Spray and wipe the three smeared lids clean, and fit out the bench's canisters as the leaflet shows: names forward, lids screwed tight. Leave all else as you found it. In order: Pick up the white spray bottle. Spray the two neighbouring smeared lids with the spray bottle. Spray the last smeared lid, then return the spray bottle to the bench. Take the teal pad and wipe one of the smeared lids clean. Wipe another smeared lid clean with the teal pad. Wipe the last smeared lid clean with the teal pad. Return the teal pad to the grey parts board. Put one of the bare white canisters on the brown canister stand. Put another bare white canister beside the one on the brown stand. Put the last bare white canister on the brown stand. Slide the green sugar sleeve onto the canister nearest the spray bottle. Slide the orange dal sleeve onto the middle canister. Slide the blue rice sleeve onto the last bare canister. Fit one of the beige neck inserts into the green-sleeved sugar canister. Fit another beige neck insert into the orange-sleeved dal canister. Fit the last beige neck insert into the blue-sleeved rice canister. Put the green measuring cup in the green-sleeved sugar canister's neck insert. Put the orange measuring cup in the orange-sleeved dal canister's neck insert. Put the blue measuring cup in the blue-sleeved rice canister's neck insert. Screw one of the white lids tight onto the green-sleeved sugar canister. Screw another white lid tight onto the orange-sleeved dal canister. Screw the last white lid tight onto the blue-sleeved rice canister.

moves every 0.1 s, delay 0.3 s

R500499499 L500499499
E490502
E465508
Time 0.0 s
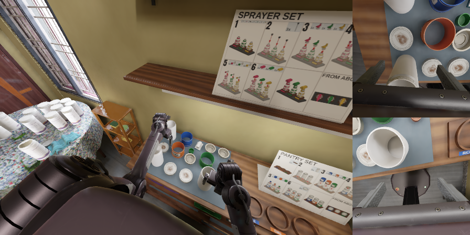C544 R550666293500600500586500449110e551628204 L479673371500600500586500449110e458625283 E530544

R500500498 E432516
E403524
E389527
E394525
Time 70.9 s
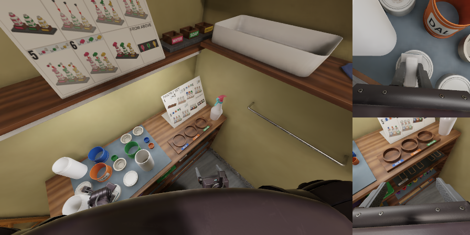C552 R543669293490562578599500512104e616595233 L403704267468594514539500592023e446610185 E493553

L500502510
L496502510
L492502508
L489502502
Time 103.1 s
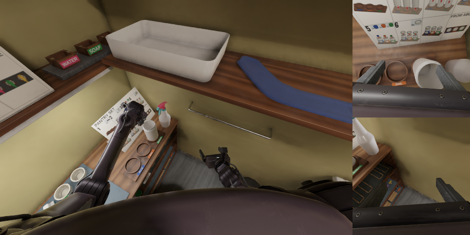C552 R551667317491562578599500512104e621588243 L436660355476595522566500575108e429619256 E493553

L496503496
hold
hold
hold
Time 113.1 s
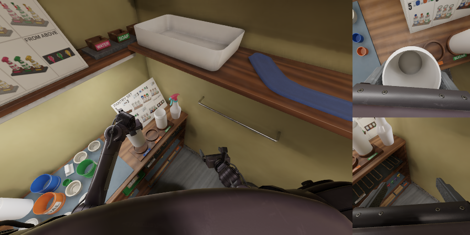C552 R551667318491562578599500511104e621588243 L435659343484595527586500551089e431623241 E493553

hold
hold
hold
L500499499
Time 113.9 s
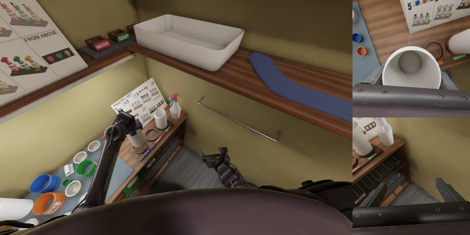C552 R551667318491562578599500512104e621588243 L435659343484595527586500551089e431623241 E493553

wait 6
L499500498
hold
L499500499
hold
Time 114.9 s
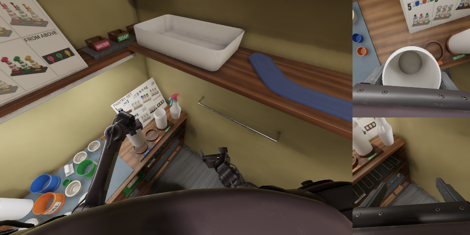C552 R551667318491562578599500512104e621588243 L435659343484595527586500551089e431623241 E493553

hold
L506502509
L513505519
L517506525500501500500
L518507526
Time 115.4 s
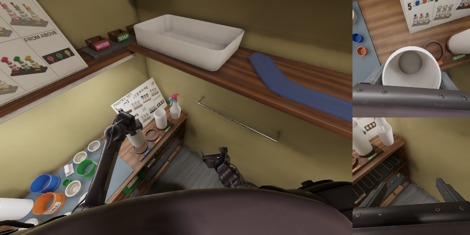C552 R551667318491562578599500512104e621588243 L435659343484595527586500551089e431623241 E493553

L518506526
L518506525
L517506525
L516507523500501500500
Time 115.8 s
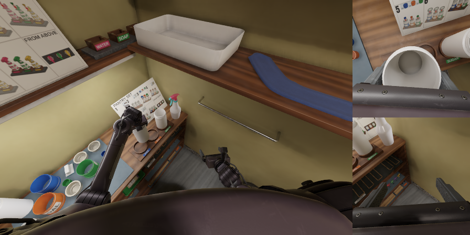C552 R551667318491562578599500512104e621588243 L442662354484595526586501550089e431621252 E493553

L511511516
L505517507
L501521501501500499500
L499521499
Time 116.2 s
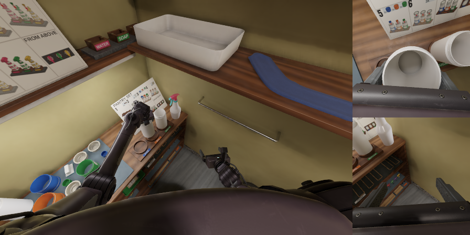C552 R551667317491562578599500512104e621588243 L450666365484595526587501550089e434616263 E493553

L499516498
L499511498
L499509499
L499509499
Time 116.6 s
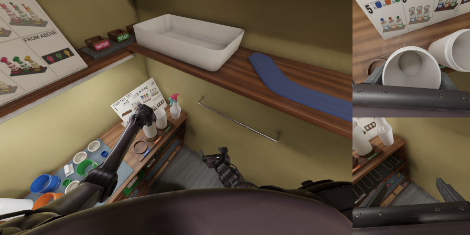C552 R551667317491562578599500512104e621588243 L451674367485595527587500550089e435615265 E493553

L500508499
L499508498
L499508498
L499508499
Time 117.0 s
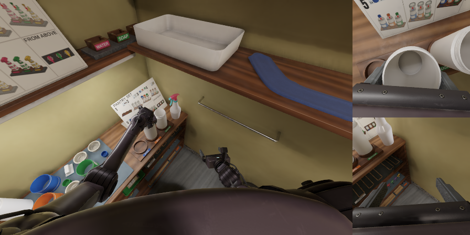C552 R551667317491562578599500512104e621588243 L451679367485595527587500550089e435615266 E493553

L500504499
hold
hold
hold
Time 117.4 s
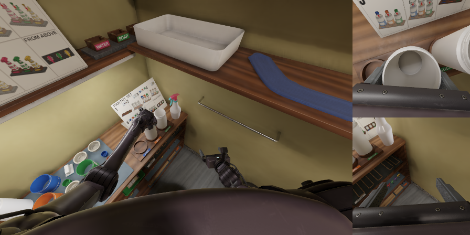C552 R551667317491562578599500512104e621588243 L451683367485595527587500550089e435615266 E493553

L498500499500500500519
hold
hold
hold
hold
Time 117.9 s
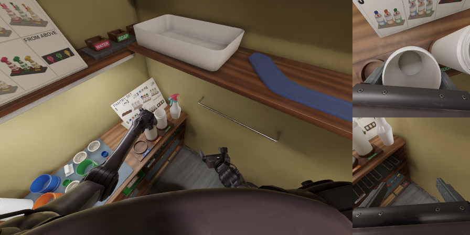C552 R551667317491562578599500512104e621588243 L451684367485595527587500550089e435615267 E493553

hold
L500496498
L500485498
L499472499
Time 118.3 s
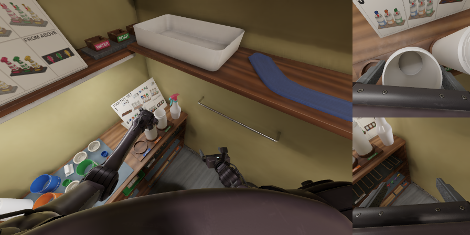C552 R551667317491562578599500512104e621588243 L451684367484595527587500550108e435615267 E493553

L499463499
L499461499
L494465500500502500500
L487472501500505500500
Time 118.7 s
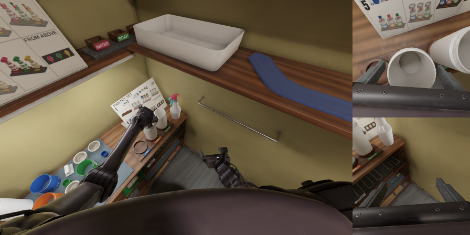C552 R551667317491562578599500512104e621588243 L451676367484595527587500550108e435615266 E493553

L473480504501508500500
L460488507501512501500
L453497509501515501500
L453504510502515500500
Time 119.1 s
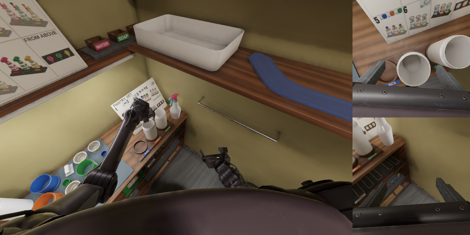C552 R551667317491562578599500512104e621588243 L447662368486595528589500545108e435616265 E493553

L462510509502512500500e485492508
L473512507501509500500
L485507504501505500500
hold
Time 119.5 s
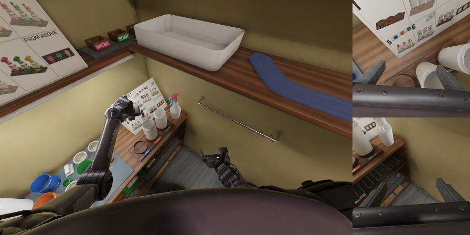C552 R551667317491562578599500512104e621588243 L428662373492594532597500525108e431615265 E493553

hold
hold
hold
hold
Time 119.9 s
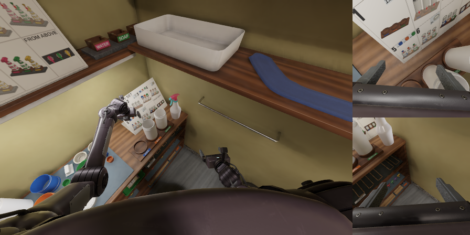C552 R551667317491562578599500512104e621588243 L423665374494594534598500519108e427613267 E493553

B500502503
B499508511
R499499499 B498518524
B497528536
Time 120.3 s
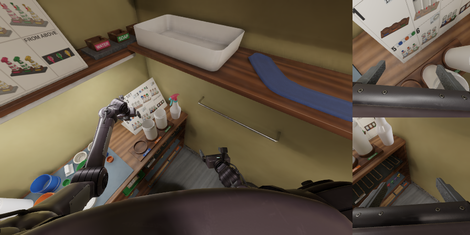C552 R551667317491562578599500512104e621588243 L423665374494594534598500519108e427613267 E493553

B495536547
B494543557
B493549564
B492553570
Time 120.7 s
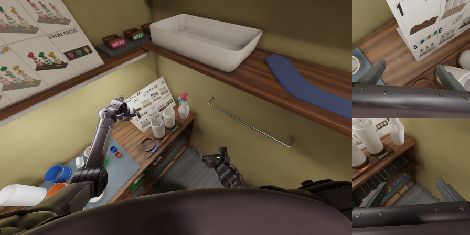C553 R549668317491562578599500512104e618588242 L422664374493594534598500519108e424613266 E493553

B491555573
B490556576
B491556575
B491554572
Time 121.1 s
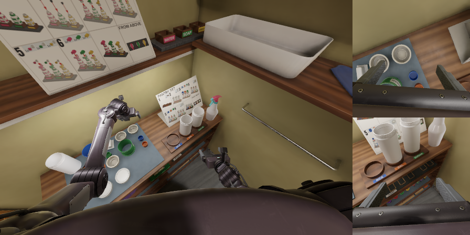C553 R551667317491562578599500512104e625588239 L423665374494594534598500519108e432613269 E493553

B492550567
B493545560
B495539552
L503498499 B496532542
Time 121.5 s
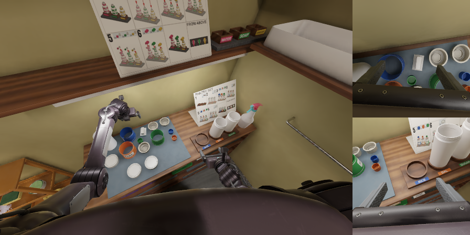C553 R551667317491562578599500512104e625588240 L424665374494594534598499519108e432613269 E493553

B497523531
B498514519
hold
hold
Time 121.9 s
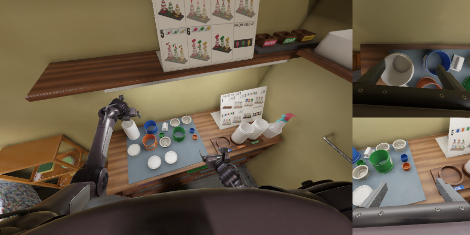C552 R552667317491562578599500511104e624588242 L424665374494594534598499519108e431613268 E493553

hold
hold
hold
L497500498500500500500
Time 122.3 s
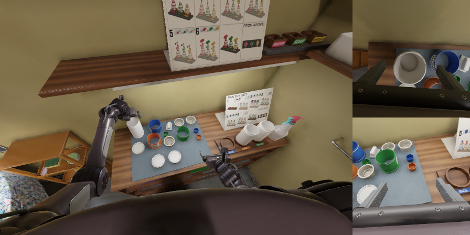C552 R551667318491562578599500511104e621588243 L424664375494594534598500519108e427613267 E493553

hold
hold
hold
L500501499
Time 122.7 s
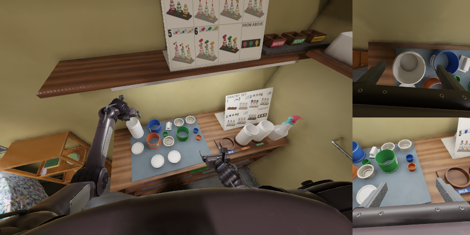C552 R551667317491562578599500512104e621588243 L423665374494594534598500519108e427613267 E493553

L499509497
L498518496
L498524496
L499525498
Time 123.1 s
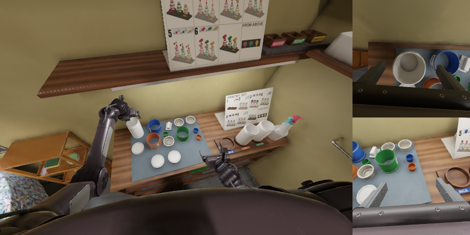C552 R551667317491562578599500512104e621588243 L423665374494594534598500519108e427613267 E493553

L500525498
L500524499
L500523499
L499520499
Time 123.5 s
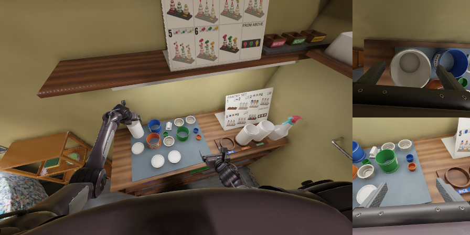C552 R551667317491562578599500512104e621588243 L423676374494594534598500519108e426613266 E493553

L499512498
hold
hold
L500499498500500500480
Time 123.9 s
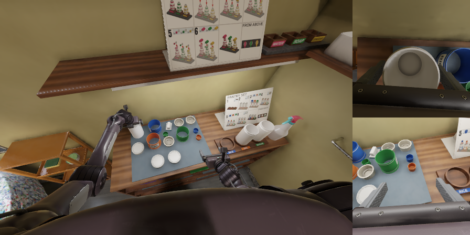C552 R551667317491562578599500512104e621588243 L422686374493594533598500519108e426612268 E493553

hold
hold
hold
hold
hold
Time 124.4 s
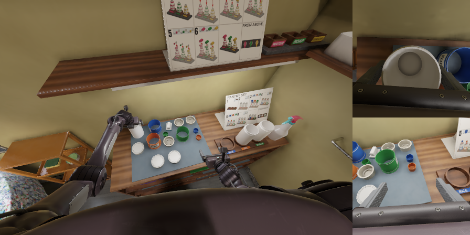C552 R551667317491562578599500512104e621588243 L423686374493594534598500519102e426612268 E493553

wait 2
L500484499500500500496
L500469499
L499461499
L500458498500501500500
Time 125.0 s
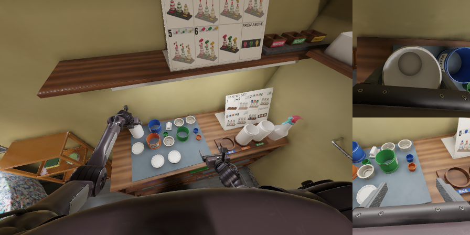C552 R551667317491562578599500512104e621588243 L423686373493594533598500519089e426612268 E493553

L504457494500505500505
L508460489500508500500
L512466488500509500500
L514473490500509500500
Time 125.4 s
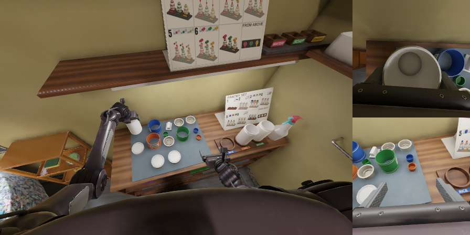C552 R551667317491562578599500512104e621588243 L423668373494594534598500517089e426613266 E493553

L509485494500506500500
L503495498
hold
hold
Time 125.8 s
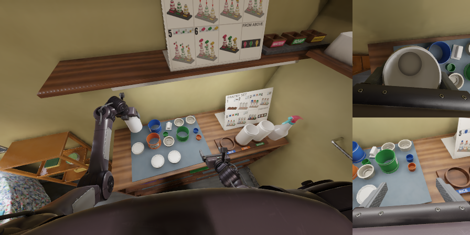C552 R551667318491562578599500512104e621588243 L428655369498594535600500504088e432616264 E493553

hold
B498495493
B496485480
B493475465
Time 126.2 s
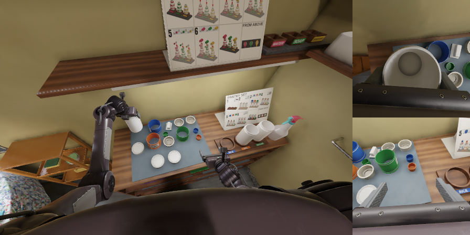C552 R551667317491562578599500512104e621588243 L428655369499594534600500504088e433616264 E493553

B489466453
B486458443
B484452435
B483449430
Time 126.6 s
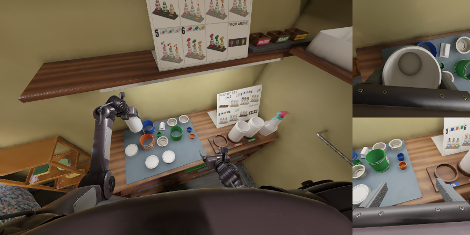C553 R552667317491562578599499511104e621588245 L430655369499594535600499504088e433616262 E493553

B482448428
B482449428
B483452431
B485456437
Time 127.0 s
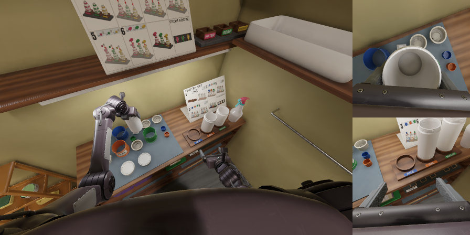C553 R551667317491562578599500512104e621588242 L428655368498594534600500504088e433616263 E493553

B487462446
B490469457
B494479471
B497489485
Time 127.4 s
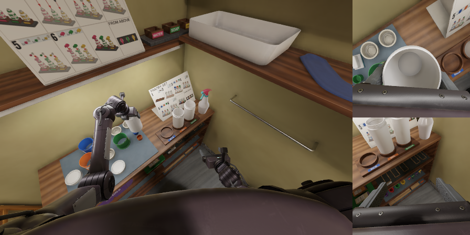C552 R550667317491562578599500512104e617588245 L428655369498594534600501504088e428616262 E493553

hold
hold
hold
hold
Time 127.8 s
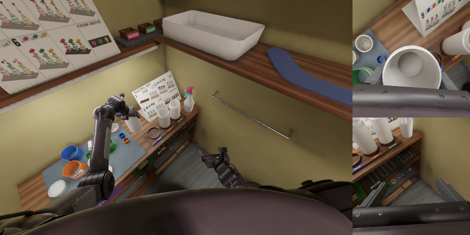C552 R549667318491562578599500512104e618589243 L427654369498594535600501504088e430616264 E493553

hold
hold
hold
hold
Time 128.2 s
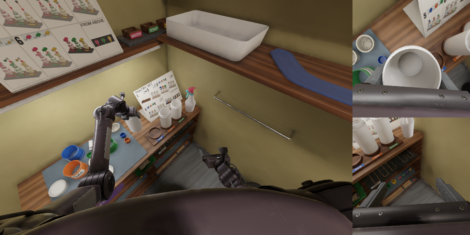C552 R551667317491562578599500511104e622588243 L429655369499594535600500504088e434616264 E493553

hold
R498499499
hold
hold
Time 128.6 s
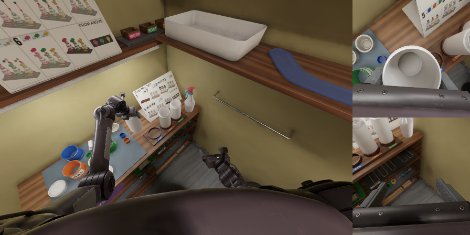C552 R551667317491562578599500512104e621588243 L428655369498594534600500504088e433616264 E493553

hold
hold
hold
hold
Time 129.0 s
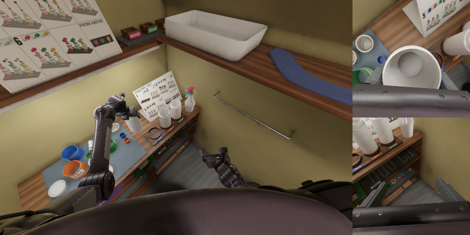C552 R551667317491562578599500512104e621588243 L428655369499594535600500504088e433616264 E493553

hold
L500498498
L500497498
hold
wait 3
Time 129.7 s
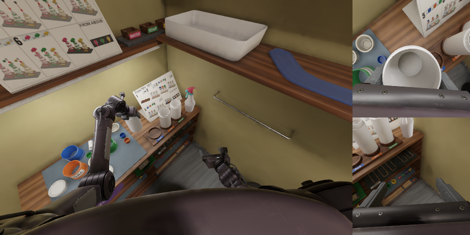C552 R551667317491562578599500512104e621588243 L428654369499594535600500504088e433616264 E493553

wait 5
L500500499
hold
hold
hold
L512503500
L525507502
L532509503
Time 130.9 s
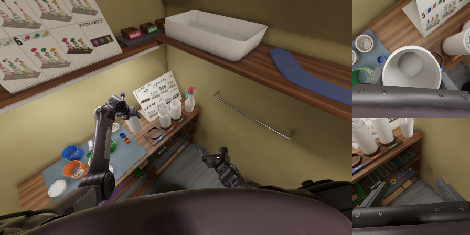C552 R551667317491562578599500512104e621588243 L429655369499594535600500504088e433616264 E493553

L534509503
L535509503
L534509503
L531509503
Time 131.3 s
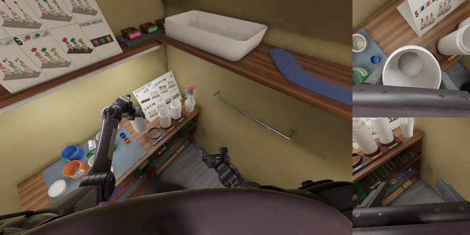C552 R551667317491562578599500512104e621588243 L438657370498594534600500504088e434616264 E493553

L527511502
L516517501
L505523500
L500526499
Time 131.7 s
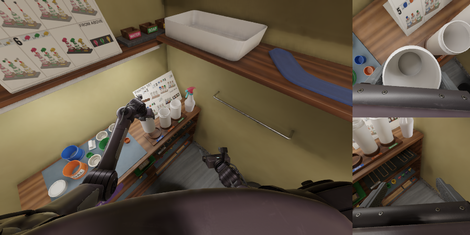C552 R551667317491562578599500512104e621588243 L453662372498594534600500504088e435615266 E493553

L499524498
L498518498
L499511498
L500508499
